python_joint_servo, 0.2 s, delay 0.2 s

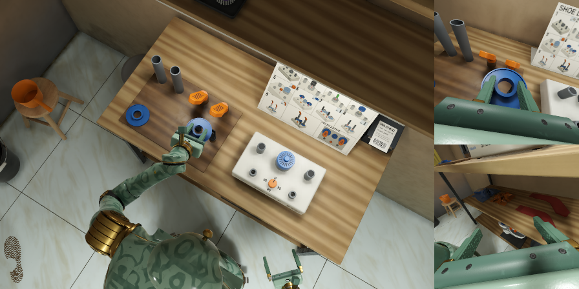R joints -25 21 4 84 132 -53 72, 287 -258 702, 68 63 -38, 70 -71 5, 110. L joints 14 26 -19 129 26 -94 -116, 508 247 981, 83 9 -55, 10 -99 -1, 45. Torso joints 354. Base. Camera 144 -47 2266, 26 15 -95, 51 -86 0
right.servo_j([-0.443, 0.358, 0.061, 1.464, 2.298, -0.921, 1.250])
right.gripper.move(0.110)
left.servo_j([0.246, 0.459, -0.336, 2.259, 0.448, -1.642, -2.029])
left.gripper.move(0.045)
torso.move(0.354)
base.move(0.000, 0.000, 0.000)

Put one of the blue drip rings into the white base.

right.servo_j([-0.441, 0.358, 0.062, 1.460, 2.300, -0.923, 1.248])
left.servo_j([0.402, 0.276, -0.506, 2.185, 0.429, -1.740, -2.056])
left.gripper.move(0.035)
